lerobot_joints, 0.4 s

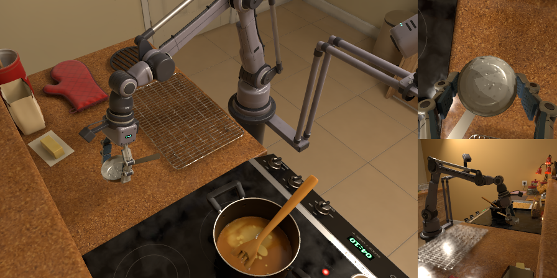R joints -9 18 106 3 71 0, 545 96 116, 32 10 -94, 15 -99 -6, 77. Camera 691 725 869, -39 -56 -73, -82 58 -1
{"j1.pos": -8.6, "j2.pos": 18.2, "j3.pos": 105.5, "j4.pos": 3.4, "j5.pos": 70.7, "j6.pos": 0.2, "grip.pos": 73}

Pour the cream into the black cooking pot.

{"j1.pos": -4.7, "j2.pos": 23.3, "j3.pos": 121.2, "j4.pos": 2.6, "j5.pos": 64.3, "j6.pos": -6.2, "grip.pos": 62}
